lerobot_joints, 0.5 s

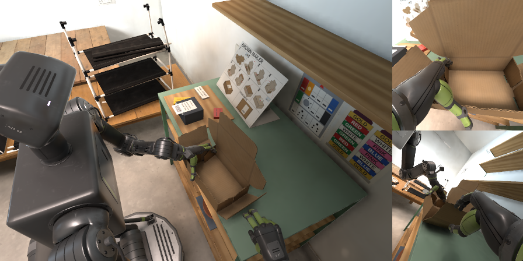R joints 23 46 -10 80 130 -84 -80, 449 -248 909, 9 73 -68, 9 67 73, 45, tips 15 17 124, 24 77 126, 6 77 125, -9 41 66, -22 39 59. L joints 17 16 -45 127 -11 -94 87, 430 43 840, 29 -41 -87, -85 -52 -4, 96, tips 15 36 106, 21 -129 108, 5 -129 109, -13 -130 105, -30 -124 84. Torso joints 377. Base. Camera 206 -403 1611, 26 62 -74, 92 -39 -1
{"right_j1.pos": 22.8, "right_j2.pos": 45.6, "right_j3.pos": -10.0, "right_j4.pos": 79.6, "right_j5.pos": 129.6, "right_j6.pos": -84.3, "right_j7.pos": -80.3, "right_grip.pos": 47, "right_thumb_x.pos": 15.0, "right_thumb_y.pos": 16.5, "right_thumb_z.pos": 124.3, "right_index_x.pos": 24.0, "right_index_y.pos": 76.9, "right_index_z.pos": 125.9, "right_middle_x.pos": 6.1, "right_middle_y.pos": 77.2, "right_middle_z.pos": 125.0, "right_ring_x.pos": -9.5, "right_ring_y.pos": 40.5, "right_ring_z.pos": 65.8, "right_little_x.pos": -21.5, "right_little_y.pos": 39.0, "right_little_z.pos": 59.5, "left_j1.pos": 16.9, "left_j2.pos": 15.7, "left_j3.pos": -45.3, "left_j4.pos": 127.4, "left_j5.pos": -11.5, "left_j6.pos": -94.2, "left_j7.pos": 86.8, "left_grip.pos": 100, "left_thumb_x.pos": 15.3, "left_thumb_y.pos": 35.8, "left_thumb_z.pos": 106.0, "left_index_x.pos": 20.8, "left_index_y.pos": -128.9, "left_index_z.pos": 107.7, "left_middle_x.pos": 4.5, "left_middle_y.pos": -128.6, "left_middle_z.pos": 109.1, "left_ring_x.pos": -13.3, "left_ring_y.pos": -130.3, "left_ring_z.pos": 104.9, "left_little_x.pos": -30.5, "left_little_y.pos": -124.5, "left_little_z.pos": 84.1, "t1.pos": 377.0, "forward.pos": 0.0, "left.pos": 0.0, "turn_left.pos": 0.0}

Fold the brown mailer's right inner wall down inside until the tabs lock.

{"right_j1.pos": 29.2, "right_j2.pos": 38.9, "right_j3.pos": -14.1, "right_j4.pos": 67.6, "right_j5.pos": 127.8, "right_j6.pos": -89.8, "right_j7.pos": -86.2, "right_grip.pos": 47, "right_thumb_x.pos": 14.9, "right_thumb_y.pos": 16.8, "right_thumb_z.pos": 124.7, "right_index_x.pos": 23.6, "right_index_y.pos": 77.5, "right_index_z.pos": 125.8, "right_middle_x.pos": 6.8, "right_middle_y.pos": 77.3, "right_middle_z.pos": 125.9, "right_ring_x.pos": -9.5, "right_ring_y.pos": 40.6, "right_ring_z.pos": 65.5, "right_little_x.pos": -21.3, "right_little_y.pos": 39.3, "right_little_z.pos": 59.3, "left_j1.pos": 16.7, "left_j2.pos": 15.7, "left_j3.pos": -44.9, "left_j4.pos": 127.3, "left_j5.pos": -10.9, "left_j6.pos": -93.8, "left_j7.pos": 87.2, "left_grip.pos": 100, "left_thumb_x.pos": 15.0, "left_thumb_y.pos": 35.2, "left_thumb_z.pos": 107.0, "left_index_x.pos": 20.6, "left_index_y.pos": -129.4, "left_index_z.pos": 107.4, "left_middle_x.pos": -9.4, "left_middle_y.pos": -131.6, "left_middle_z.pos": 106.2, "left_ring_x.pos": -1.3, "left_ring_y.pos": -118.4, "left_ring_z.pos": 110.9, "left_little_x.pos": -30.3, "left_little_y.pos": -124.8, "left_little_z.pos": 83.4, "t1.pos": 376.9, "forward.pos": 0.0, "left.pos": 0.2, "turn_left.pos": 0.0}
